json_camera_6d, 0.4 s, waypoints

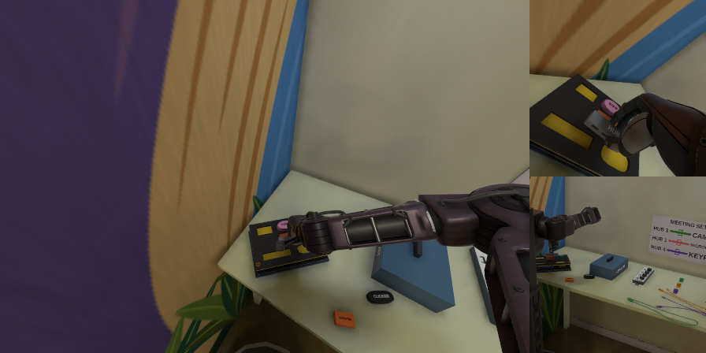R 88 188 541, 0 76 65, -9 -64 76, 16, tips 13 25 104, 20 53 105, 5 54 105, -8 36 47, -18 35 43. Base. Camera 1393, 0 -76 -65
{"arm": {"position": [0.088, 0.188, 0.541], "rotation": [-0.996, 0.060, -0.068, -0.091, -0.645, 0.759], "gripper": 0.016, "thumb": [0.013, 0.025, 0.104], "index": [0.020, 0.053, 0.105], "middle": [0.005, 0.054, 0.105], "ring": [-0.008, 0.036, 0.047], "little": [-0.018, 0.035, 0.043]}, "base": [0.000, 0.000, 0.000]}

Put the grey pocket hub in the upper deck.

{"arm": {"position": [0.041, 0.221, 0.543], "rotation": [-0.981, 0.126, -0.147, -0.194, -0.636, 0.747], "gripper": 0.001, "thumb": [0.014, 0.036, 0.101], "index": [0.019, 0.048, 0.104], "middle": [0.005, 0.048, 0.103], "ring": [-0.008, 0.036, 0.047], "little": [-0.018, 0.034, 0.044]}, "base": [0.000, 0.000, 0.000]}
